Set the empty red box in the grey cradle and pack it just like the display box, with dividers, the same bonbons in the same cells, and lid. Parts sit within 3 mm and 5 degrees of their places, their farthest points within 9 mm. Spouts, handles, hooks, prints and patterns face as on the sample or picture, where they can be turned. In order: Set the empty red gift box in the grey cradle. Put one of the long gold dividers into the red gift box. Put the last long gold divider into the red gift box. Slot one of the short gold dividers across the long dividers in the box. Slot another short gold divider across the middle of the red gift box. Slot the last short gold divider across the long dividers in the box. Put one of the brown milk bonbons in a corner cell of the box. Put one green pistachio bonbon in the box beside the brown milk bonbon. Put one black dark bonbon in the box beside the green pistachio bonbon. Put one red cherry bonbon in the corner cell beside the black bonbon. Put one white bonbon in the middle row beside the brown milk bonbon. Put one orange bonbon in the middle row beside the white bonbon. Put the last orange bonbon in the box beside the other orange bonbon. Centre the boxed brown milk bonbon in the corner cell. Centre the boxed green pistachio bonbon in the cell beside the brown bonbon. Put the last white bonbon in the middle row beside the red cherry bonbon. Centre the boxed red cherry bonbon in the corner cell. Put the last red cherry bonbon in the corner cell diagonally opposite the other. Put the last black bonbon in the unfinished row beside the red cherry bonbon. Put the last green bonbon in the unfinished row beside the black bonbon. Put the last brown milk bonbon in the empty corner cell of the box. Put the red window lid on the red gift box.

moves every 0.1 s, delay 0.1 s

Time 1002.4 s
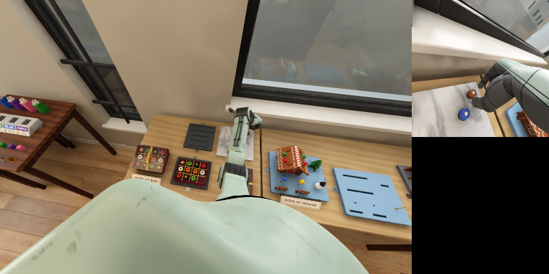C557 R572713405499600499582501557017t520531649i520582650m508552589r487548579e527643302 E544556

hold
hold
hold
R500505499
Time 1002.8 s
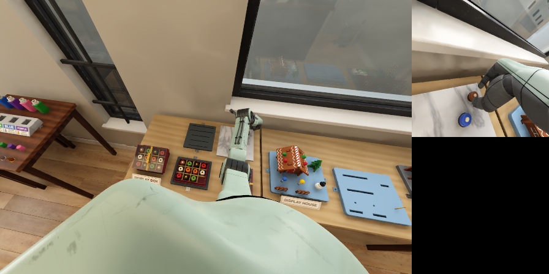C556 R572714406500600500582500557017t520531649i520582650m508552589r487548579e527643303 E544556

R500510499
R499511499
R499510500
R500506500
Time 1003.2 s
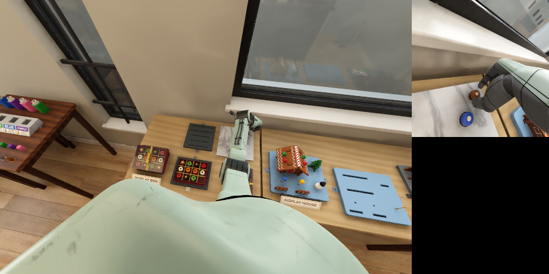C556 R572718405500600500582500557017t520531649i520582650m508552589r487548579e527642303 E544556

hold
hold
hold
Rt500504500i501495500
Rt500505500i501494500
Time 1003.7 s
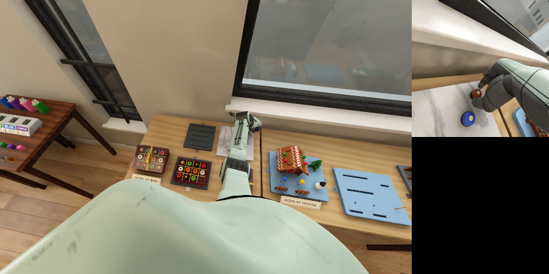C556 R572719405500600500582500557015t520532649i520581650m508552589r487548579e527642303 E544556

R500499500t500505500i501494500
Rt499505500i500494500
Rt500502499i500496499
Rt500505498i500494498m500500497r500500497
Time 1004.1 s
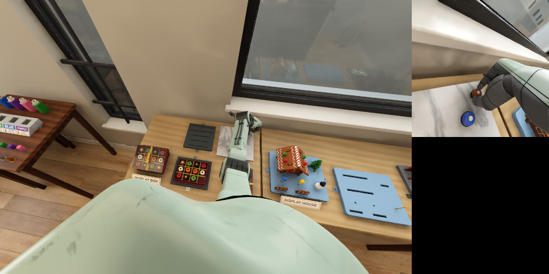C556 R572719405500600500582500557010t519535649i521576651m508552589r487548579e527642303 E544556

R500494500t501505498m500500496r500500496
R499484500t501508499i501494499
R495478495m500500496r500500497
R488477486m500500496r500500497
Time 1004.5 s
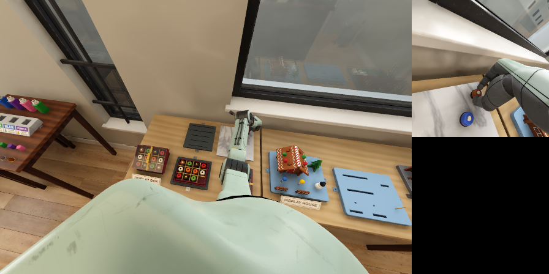C557 R571714405500600500582500557009t520536649i521575651m508552586r487548576e526644301 E544556

R482478480
R475482473t501506498i501493498m500501497r500501498
R468489466
R464494462
